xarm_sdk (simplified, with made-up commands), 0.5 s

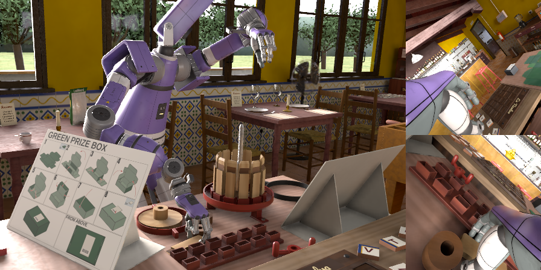R 507 -362 20, 5 -8 -100, 99 -15 6, 44, tips 15 17 124, 23 77 125, 6 74 124, -10 40 67. L 569 -98 562, 35 -20 -91, -66 64 -39, 30, tips 15 -24 124, 24 -69 125, 6 -70 126, -10 -40 66. Base. Camera 1192 -1328 616, -56 80 -22, 82 58 3
right.set_servo_cartesian([506.6, -362.2, 20.1, 176.7, 4.2, 81.0])
right.set_gripper_position(389)
right.move_thumb(15.3, 16.7, 124.2)
right.move_index(23.5, 76.9, 125.3)
right.move_middle(6.3, 74.3, 124.5)
right.move_ring(-9.8, 40.3, 66.6)
left.set_servo_cartesian([569.4, -98.3, 562.4, -156.7, 5.4, -131.5])
left.set_gripper_position(269)
left.move_thumb(14.9, -24.1, 124.4)
left.move_index(23.8, -69.2, 125.1)
left.move_middle(6.0, -69.8, 125.7)
left.move_ring(-10.3, -40.2, 66.1)
base.move(0.0, 0.0, 0.0)

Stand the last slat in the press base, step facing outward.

right.set_servo_cartesian([507.4, -361.9, 16.8, 176.9, 4.1, 81.0])
right.set_gripper_position(318)
right.move_thumb(15.3, 21.6, 124.2)
right.move_index(23.5, 71.9, 125.3)
right.move_middle(6.2, 70.1, 125.0)
right.move_ring(-9.8, 40.3, 66.7)
left.set_servo_cartesian([570.3, -98.7, 561.9, -156.7, 5.4, -131.5])
left.set_gripper_position(270)
left.move_index(24.3, -69.6, 126.0)
left.move_ring(-10.3, -40.3, 66.2)
base.move(0.1, 0.0, 0.0)
